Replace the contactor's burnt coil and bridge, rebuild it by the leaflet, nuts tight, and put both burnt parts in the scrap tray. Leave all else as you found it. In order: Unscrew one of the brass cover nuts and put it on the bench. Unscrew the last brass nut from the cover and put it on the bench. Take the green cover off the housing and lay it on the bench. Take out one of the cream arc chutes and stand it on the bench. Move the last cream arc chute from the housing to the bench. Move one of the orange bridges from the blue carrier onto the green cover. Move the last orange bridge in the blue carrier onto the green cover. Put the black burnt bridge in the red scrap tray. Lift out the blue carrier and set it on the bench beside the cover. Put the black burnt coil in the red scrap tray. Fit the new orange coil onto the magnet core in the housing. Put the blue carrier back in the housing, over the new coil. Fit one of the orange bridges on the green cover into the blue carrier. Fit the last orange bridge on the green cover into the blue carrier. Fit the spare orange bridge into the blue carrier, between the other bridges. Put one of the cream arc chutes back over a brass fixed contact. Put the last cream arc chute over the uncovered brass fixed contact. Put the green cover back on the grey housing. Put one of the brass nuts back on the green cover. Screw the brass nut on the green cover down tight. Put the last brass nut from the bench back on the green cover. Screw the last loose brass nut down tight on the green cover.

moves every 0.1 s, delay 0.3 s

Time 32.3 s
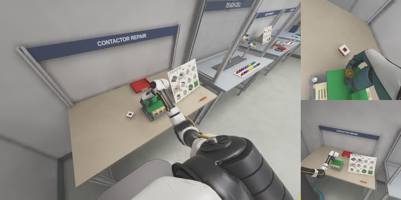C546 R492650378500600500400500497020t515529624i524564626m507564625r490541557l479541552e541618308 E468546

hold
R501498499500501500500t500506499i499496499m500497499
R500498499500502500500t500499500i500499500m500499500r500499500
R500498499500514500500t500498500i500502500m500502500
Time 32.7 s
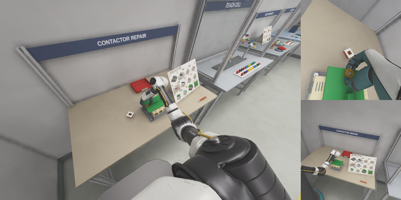C546 R492649378500600500401500484020t516529624i524564626m507565625r490543556l478542551e539616311 E468546

R501499499500536499500t500496500i500504500m500504500
R501499498500553499500
R500498497501559500500t500499500
R498498497501559500500
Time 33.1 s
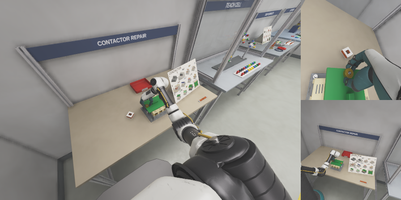C546 R492649378500600499400500497024t516527624i525565626m507566625r490542556l478542551e540617310 E468546

R497499498501558500500
R497499499500557500500
R498499499500557499500i499502499r500499502l501498502
R499499499500558499500i499501499r500499506l501498505
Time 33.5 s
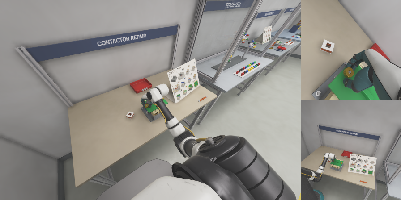C546 R492649378500600499428500570029t516525624i525568626m507569625r490542556l478542551e541627296 E468546

R498499499500559498500r500499505l500499504
R498499499500559498500l500499503
R497499499500560498500t499499500r500501504l500500502
R498499499500561499500
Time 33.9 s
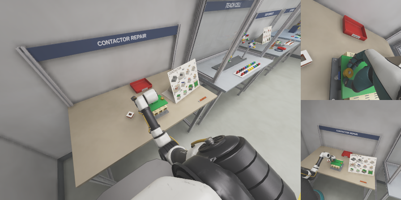C546 R493649378499600500500500600029t516525624i524569625m507569625r490540560l479540554e522631285 E468546

R498499499499560499500l500500502
R499498499499552499500r500500502
R499498499499530499500r500499501l500500502
R499498498500510499500r500499501
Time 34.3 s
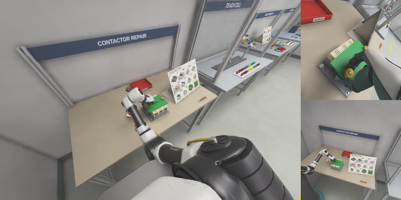C546 R493650378499600500574500568030t515524624i524569625m507569625r490541564l478539557e506625288 E468546

hold
R499498497500500500500l501500501
hold
Rt500503500i500497500m500496500
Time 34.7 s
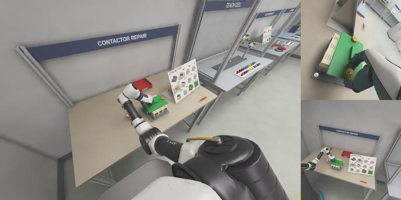C546 R492650378500600500593500536030t515524624i524569625m507569625r490540566l478539559e500618296 E468546

R500499500500499500500t500505500i500496500m500495500
R500498499500497500500i500496500
R500498499500492500500t500501500i500501500m500499500
R499498498500485500500t501506498i500499499m499497498r500500499l500500499
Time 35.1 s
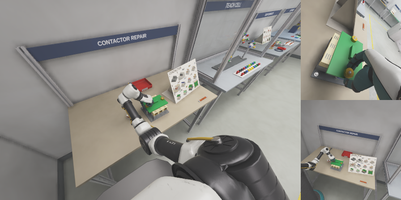C546 R492650378500600500593500536027t515526624i524568625m507567626r490540566l479539560e500618296 E468546

R499499498500471500500t501510497i499496499m499495498r500500497l500500497
R500499498500455500500t501512497i499495499m500494498
R501498498500446500500i499495499m500493498r500500497l501500497
R501498498500443500500t499510498i500495499r500500497l501501498
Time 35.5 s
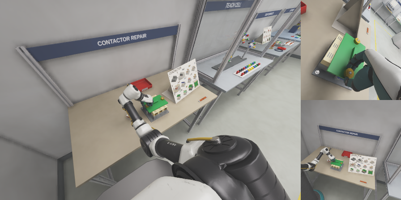C546 R492650378500600500587500550022t516528624i524566625m506566625r490540565l479539559e501620294 E468546

R501498499500443500500t498510497r500500497l501501498
R501498499501442500500r500500497l500500498
R501498499501443501500
R500498499500443501500m500495498r500501497l500500498
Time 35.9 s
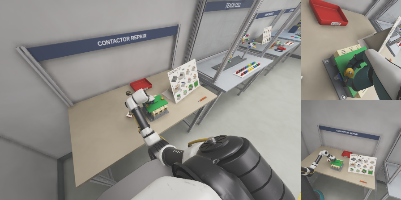C546 R492650378500600499531501595020t517529624i524565625m506564625r490540561l479540555e510628285 E468546

R500498499499442500500
R500498499499442500500
R501498499499442501500t497510497r499501499l500501499
R501498500499443501500
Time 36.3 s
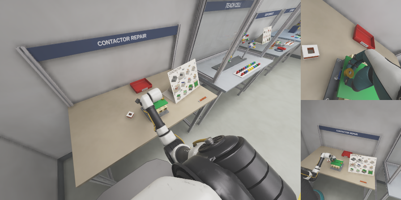C546 R492650378501600500454500589020t516529624i524565625m506564625r490541558l479540553e529631287 E468546

R500498500499443501500
R500498500499444501500r500501499l500501499
R500497500499460501500
R500497500499482501500
